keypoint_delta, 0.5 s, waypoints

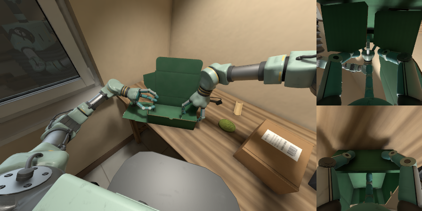R 190 445 387, -11 99 1, -65 -7 -75, 71, tips 0 -46 146, 37 20 146, -37 21 146. L -22 396 435, 95 25 -20, 4 52 85, 48, tips 0 31 146, 25 -19 146, -29 -17 146. Base. Camera 495, 0 70 71, 100 0 0

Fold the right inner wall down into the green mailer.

R494511501503497480532505514t500511499i490496499m511494499 L501505501500502505500498497t500503501i505503501m500500500 B500500500
